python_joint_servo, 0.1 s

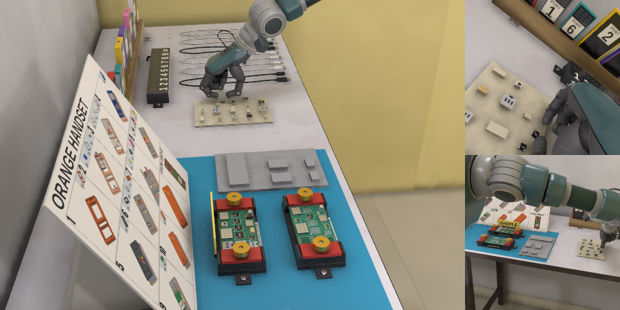R joints 45 71 -68 80 64 -30 24, 559 -449 15, 2 1 -100, 100 -7 2, 7, tips 17 31 106, 18 63 108, 6 44 74, -10 40 66, -22 39 60. Torso joints 707. Base. Camera 631 740 616, -7 -84 -54, -100 9 -2
arm.servo_j([0.781, 1.236, -1.190, 1.402, 1.113, -0.526, 0.416])
arm.gripper.move(0.007)
arm.move_thumb(0.017, 0.031, 0.106)
arm.move_index(0.018, 0.063, 0.108)
arm.move_middle(0.006, 0.044, 0.074)
arm.move_ring(-0.010, 0.040, 0.066)
arm.move_little(-0.022, 0.039, 0.060)
torso.move(0.707)
base.move(0.000, 0.000, 0.000)

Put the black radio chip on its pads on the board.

arm.servo_j([0.757, 1.218, -1.193, 1.378, 1.082, -0.489, 0.433])
arm.move_index(0.017, 0.062, 0.108)
arm.move_ring(-0.010, 0.041, 0.066)
arm.move_little(-0.021, 0.039, 0.059)
